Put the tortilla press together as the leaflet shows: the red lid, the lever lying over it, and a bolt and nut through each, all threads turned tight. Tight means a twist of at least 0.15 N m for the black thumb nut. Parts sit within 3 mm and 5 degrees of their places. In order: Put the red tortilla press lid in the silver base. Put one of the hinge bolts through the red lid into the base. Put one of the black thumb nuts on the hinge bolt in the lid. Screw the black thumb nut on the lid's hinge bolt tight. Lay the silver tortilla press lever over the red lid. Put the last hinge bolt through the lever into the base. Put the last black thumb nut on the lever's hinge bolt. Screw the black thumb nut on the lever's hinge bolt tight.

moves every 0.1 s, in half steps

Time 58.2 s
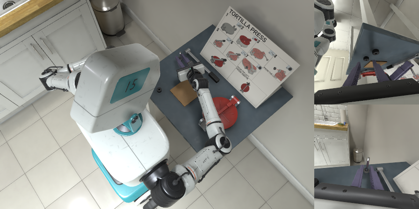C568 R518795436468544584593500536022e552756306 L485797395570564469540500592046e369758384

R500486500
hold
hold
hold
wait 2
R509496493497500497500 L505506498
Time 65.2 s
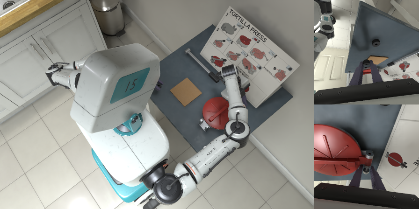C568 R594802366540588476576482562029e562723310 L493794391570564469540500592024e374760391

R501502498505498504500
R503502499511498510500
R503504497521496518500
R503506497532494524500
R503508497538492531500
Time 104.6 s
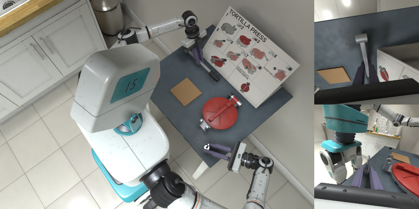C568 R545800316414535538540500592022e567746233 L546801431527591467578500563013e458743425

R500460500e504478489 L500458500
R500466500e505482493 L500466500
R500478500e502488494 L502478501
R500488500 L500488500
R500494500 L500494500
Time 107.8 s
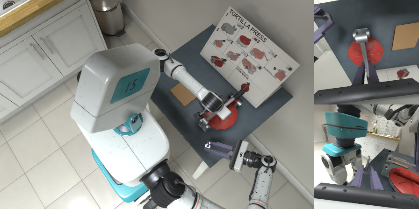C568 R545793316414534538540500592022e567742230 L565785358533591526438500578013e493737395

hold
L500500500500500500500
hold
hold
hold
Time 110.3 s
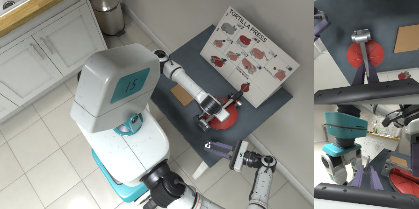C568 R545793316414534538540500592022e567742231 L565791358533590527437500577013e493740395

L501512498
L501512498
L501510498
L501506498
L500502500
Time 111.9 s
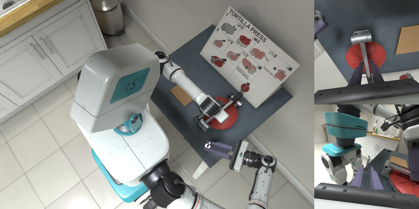C568 R545793316414534538540500592022e567742230 L565794358533590527437500578028e492741395

R504500501493502495500 L498492499
R507502505484504490500 L493480495
R509506510471504485500 L486468491499502502500
R512508513463504480500 L477458492497508503500
R516512514456508475500 L468452501490516503500
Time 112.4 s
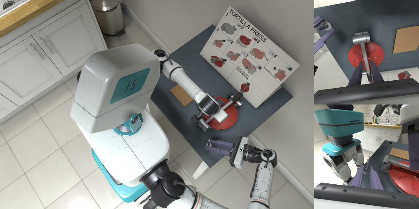C568 R547795317419550531543514589022e569739232 L562787356533591525439500579028e492739396

R520512516453510470500 L457452514484524503500
R522512516454512468500 L443458528475532504500
R522512516456512464500 L429466542469536503518
R522510515458512463500 L419474551466538500500
R521506512462512458500 L413480557465540498500
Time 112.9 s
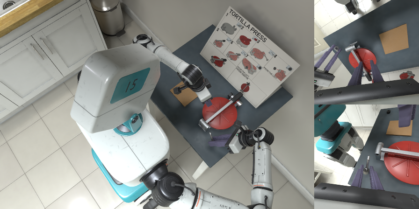C568 R553798321442581510560533573022e575733242 L546777365535593493464520591028e472740418

R520504509467510456500e516468549 L407486562468542495500
R519500507470508453500 L406492565471542492500
R519496505474504450500 L404498569476542489500
R516492502476500449500 L406504570482544485500
R515488499479496447500 L406510570488546481500
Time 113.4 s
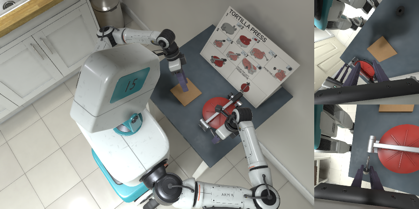C568 R558798323484598488576520561022e578725257 L521775383533584458505543590046e430743431

R511488498482494451500 L409516569495548479500
R509488499484494456500 L416520567500548477500
R506490500487496465500e496482558 L422524561505548476500
R502494501491498478500e496480545 L428528557509548476500e438482488
R500496500496498488500 L435532551512548474500e453488489
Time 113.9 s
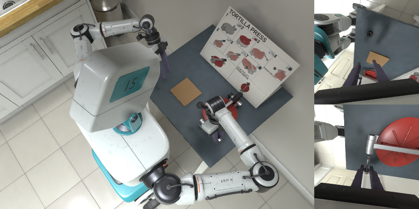C568 R560795323519595475578501563022e578719273 L500779399530578445547538579046e405737429

L439536544514546473500e459488489
L448538538516546474500
L453542530514546473500
L462542522512544474500
L469538514511538476500
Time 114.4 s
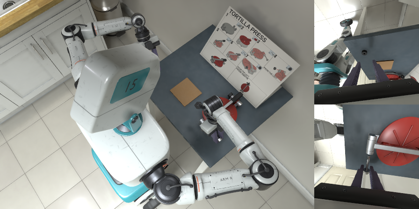C568 R560795323522594474577499564022e578719274 L485791410525577442586511551046e397735426

L478530507507528481500
R500500500498500499500 L489522502504518489500
L496512500502510494500
L498506499
L498502499500502500500
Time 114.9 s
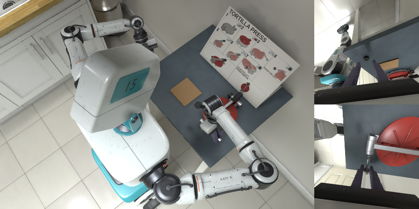C568 R560795323523594473577500564022e578719275 L482796411524577440593500537046e396736426

R500500500
hold
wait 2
R497500501
R494500504
R493500506
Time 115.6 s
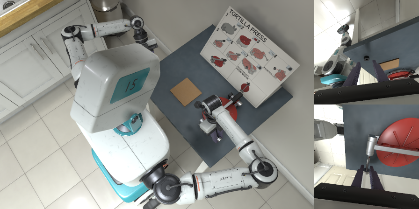C568 R560795324523594473577500564022e578719275 L482796411523577440593500536046e396736426

R493498508
R492498510
R491500512
R490500511
R490500511
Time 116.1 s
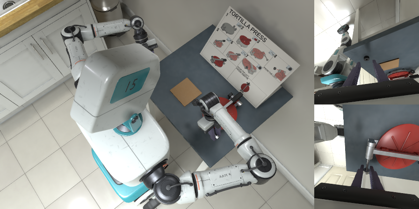C568 R558795326523594473577500564022e577719279 L482796411523577440593500536046e396736426

R490500511
R489500513
R487500517
R487500517e494490521
R487500517502500501500e496482518
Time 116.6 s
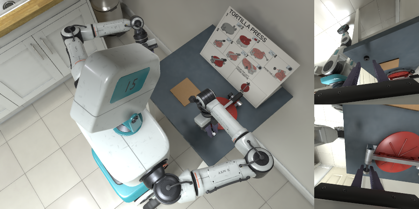C568 R554795330523594473577500564022e576719284 L482796411523577440593500536046e396736426

R489498513e496480518
R492498510e497484514
hold
R499500502
hold
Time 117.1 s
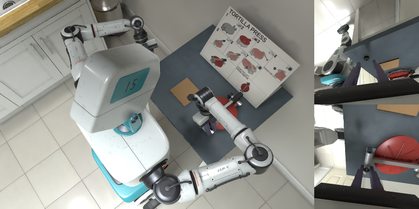C568 R553795332522594474577499564022e575716286 L482796411523577440593500536046e396736426

hold
hold
R500500500500500500510
R500500500500500500507
hold
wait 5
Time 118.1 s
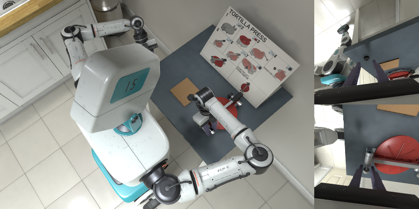C568 R553795332522594474577499564029e575716286 L482796411523577440593500536046e396736426

R501500498504500506500
R501502498513500511500
R501506496526500522500
R504508495536500530500 L501500498
R506508496541500534500 L504506495
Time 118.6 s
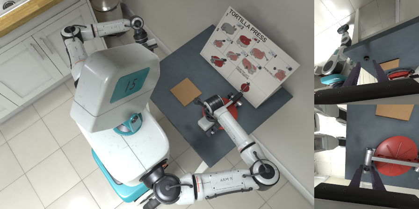C568 R553796332511599487577500564029e579718270 L482796411524576440593500536046e396736426

R504506495544500537500 L506514489
R504504495544500537500 L507526481
R505502493544502537500 L510534474
R504500495542502537500 L512534474
R506498496539500533500 L509526480
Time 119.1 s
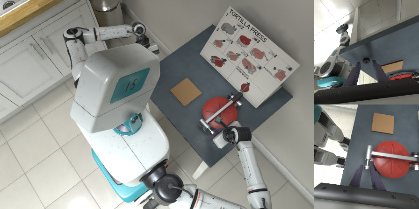C568 R554797330474592531578500563029e573725235 L484803406523577440593500536046e397739425

R506498496530500524500 L505518487
R505500498520500514471 L503510492500500500460
R503500499510500508500 L501504496500500500460
R500500500 L501502498500500500460
L500500500
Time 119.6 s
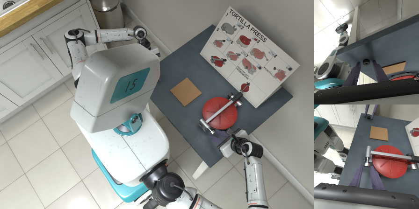C568 R555796329463581546578500563026e569727226 L485805404523577440593500536046e397741425

hold
hold
hold
L500500500500500500460
L500500500500500500475
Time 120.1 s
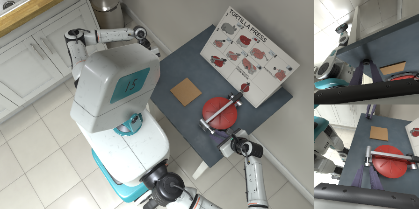C568 R555796329463581545578500563022e569727226 L485805404523577440593500536024e397741425

hold
L500498500
L500492500
L500484500
L500470500
L500460500
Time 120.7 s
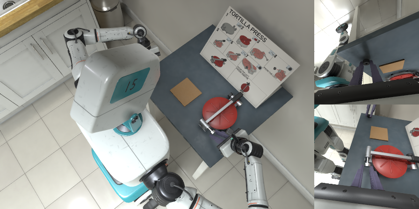C568 R555796329463581545578500563022e569727226 L485803404523577440593500536024e397739425

L499462502
L500468500
L500478500
L500488500
hold
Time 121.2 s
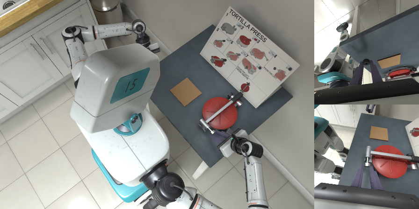C568 R555796329463581545578500563022e569727226 L485794404523577440593500536024e396737426

L500498500
hold
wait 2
R494498504497502497500
R491496507496502494500
R490496511494502493500
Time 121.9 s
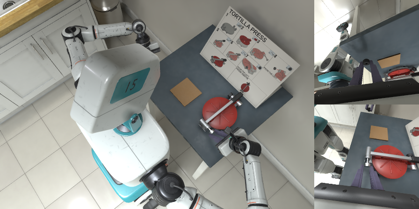C568 R554796330466583544578499562022e570726227 L485794404523577440593500536024e396736426

R490494511493502495500
R490494511
R493496506
hold
R496500500
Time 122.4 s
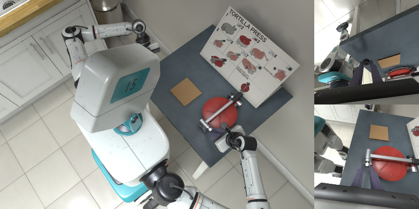C568 R553795332468585542579499561022e571726230 L485794404523577440593500536024e396736426

R496502500
R497502501
R499502504
hold
R501500503
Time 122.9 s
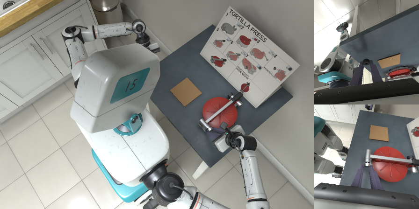C568 R552795333468585542579500561022e571726230 L485794404523577440593500536024e396736426

R502498501
R499496502
R497496501
R498498499
R497500497
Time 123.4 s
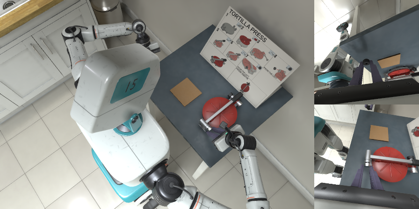C568 R552795333468585542579500561022e571726230 L485794404523577440593500536024e396736426

hold
R498502499
hold
R500500500e502494505
hold
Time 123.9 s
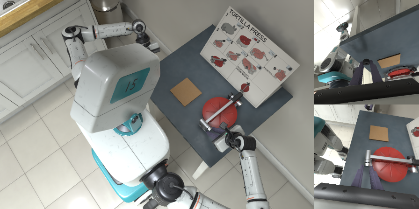C568 R552795333468585542579499561022e571726230 L485794404523577440593500536024e396736426

hold
R500500500
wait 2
R499500502 L506496496499494502500
L512492492499488504500
R499500504 L523492485498478506500
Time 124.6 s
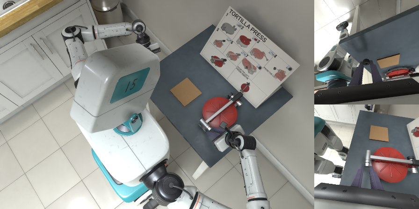C568 R552795333468585542579500561022e572726231 L486793403525577441592502540024e396736426

R497500503 L532492476495466509500
R497500503 L543496465492456510500
L551500459491452512500
L554504458487450512500
L553506460485448512500
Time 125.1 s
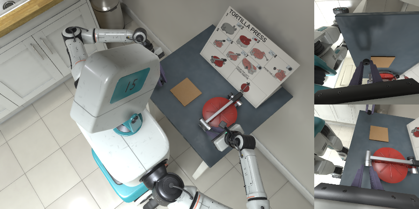C568 R552795334468585542579499561022e572726231 L496793395537576447572512569024e397737426

L551508459483448511500
L551508459481450512500
L546508462478452513500
L544506463476452513500
L541506464474454514500
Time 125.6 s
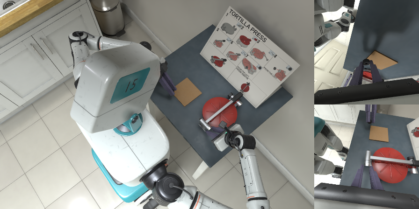C568 R552795334468585542579500561022e572726231 L511795383552573456527535590024e401745425

L538506467471456515500
L535504468469456514500
L533502469469456514500
L530500471468458516500
L528500470466460517500
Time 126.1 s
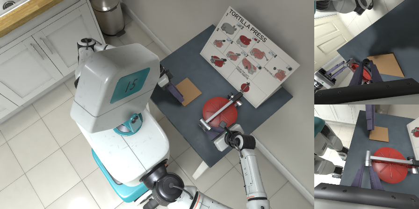C568 R552795334468585542579500561022e572726231 L520796374559569458488558580024e408755422

L525500473465462519500
L524500475465462519500
L522498476465464519500
L519496477465464521500
L518496479465466521500
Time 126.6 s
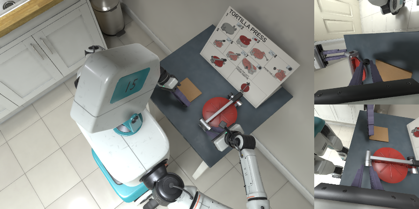C568 R552795334468585542579500561022e572726231 L527795366561567457449574544024e415764417

L516496478464466523500e524522487
L516496480464466523500
L514496480464466523500
L514496480464468523500
L514498480463468525500
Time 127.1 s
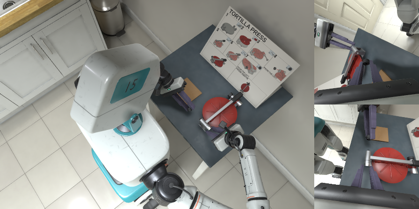C568 R552795334468585542579500561022e572726231 L531795361561565454426568499024e420770413

L513498481463468525500
L513500481465468525500
L514502480466466524500
L516502478466466522500
L516504480469470521500
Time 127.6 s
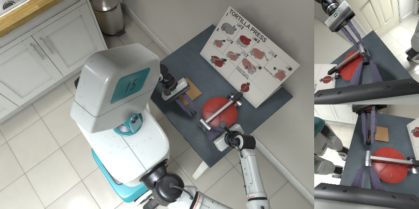C568 R552795334468585542579499561022e572726231 L535795355561563452421542456024e425777406

L513506483475476516500
L510504489483482511500
L507502492489488507500
hold
hold
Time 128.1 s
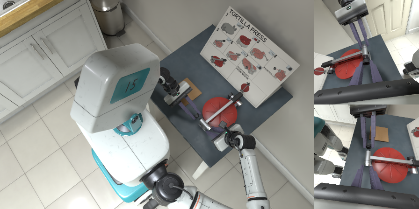C568 R552795334468585542579500561022e572726231 L537796352561562451425526439024e427781401

L500500500500500500500
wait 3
L503498497
L506500496
L507500494
L505500493
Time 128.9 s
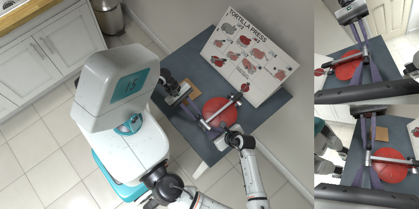C568 R552795334468585542579500561022e572726231 L538795351561562451425526439024e429781400

L505500493
L505500493
L505500493
L504500495
L503500497
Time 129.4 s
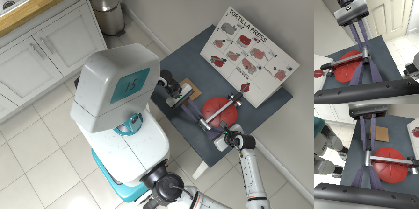C568 R552795334468585542579500561022e572726231 L539796350561562452425526439024e430782399

L503500497505500491500
L503498499514500484500
L504498500520500475500
L504498500523502472500e464502493
L504498500524502470500
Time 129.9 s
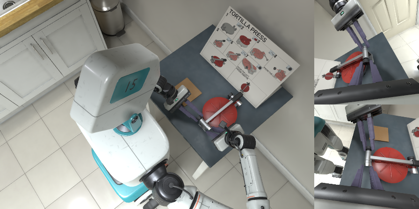C568 R552795333468585542579500561022e572726231 L540795350571557459431546444024e424783398

L504498501524500470500
L503496499522500474500
L503496499518500479500
L503498499511502487500
hold
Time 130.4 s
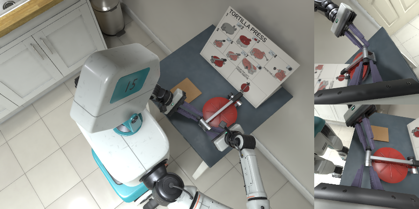C568 R552795333468585542579499562022e572726231 L541795350582548468443568454024e416784394

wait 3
L501498498500500500510
L501498498500500500505
hold
R499500502
L500502500
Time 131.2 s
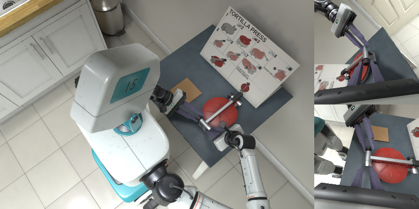C568 R551795334468585542579500561022e572726231 L541795350582547468443568454029e417784394

hold
L497496497
L493488495
L492480493494500504500e510498508
L492474488486500514500
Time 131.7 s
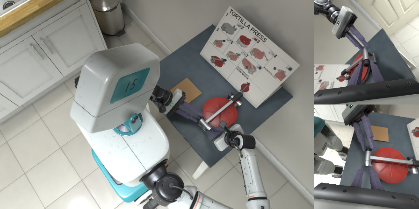C568 R551795334468585542579500561022e572726231 L540792349582548468442567453029e417784394

L494472487478500526500
L500472489470500536500
L505474491469502538479
L508478496472502535500
L510482502480500525500
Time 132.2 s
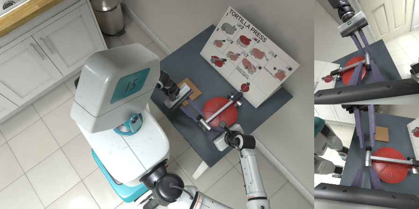C568 R552795334468585542579500561022e572726231 L540786347565561454427534441029e434783398

L512488507489500513500e531488514
L518500515
L526514522
L511520510
L480520484500500500500
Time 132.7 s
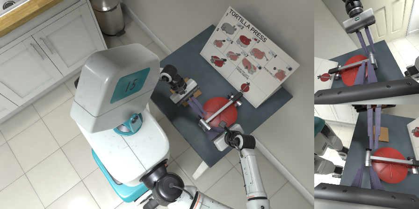C568 R552795334468585542579500561022e572726231 L544786350561562451425526440007e439781399

L456518464
L444528454
L470508476
L504476506
L536466530
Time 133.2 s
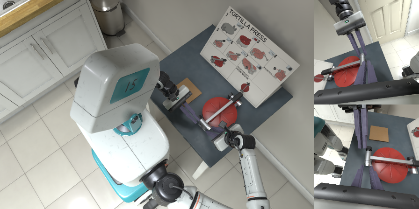C568 R551795334468585542579499561022e572726231 L537787344561562451425526439007e434783397

L552494543
L533516527
L490520492
L457520465
L444526456
